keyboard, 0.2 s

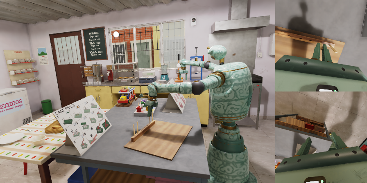R 557 335 2095, 0 100 0, 97 0 24, 69. L 60 442 1189, -19 98 11, 50 0 86, 9. Base. Camera 1413, -1 21 98, 100 7 0

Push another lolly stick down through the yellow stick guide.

L> r1 x9
